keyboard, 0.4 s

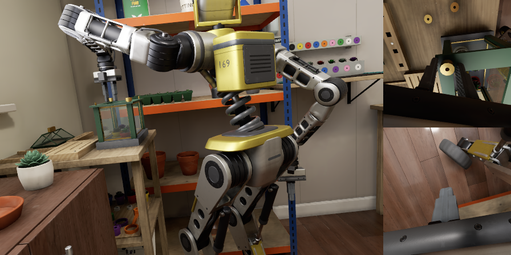R 364 505 1009, -4 99 -14, -100 -3 6, 0. L -356 26 1132, 0 100 0, 95 0 -32, 31. Base. Camera 1033, -2 17 99, 99 10 0

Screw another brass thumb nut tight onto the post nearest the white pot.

L> s1 e34 x15
